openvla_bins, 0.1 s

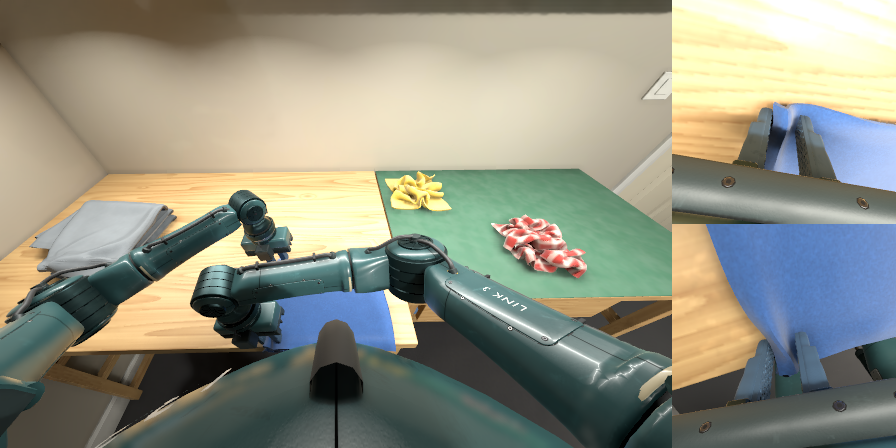R -142 245 491, 18 69 70, 98 -13 -12, 23. L -152 110 626, 17 70 69, 99 -12 -12, 25. Base. Head 0 45. Camera 1316, 0 -71 -71

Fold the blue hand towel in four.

128 127 128 128 130 126 38 128 127 127 129 130 126 37 128 128 128 128 128
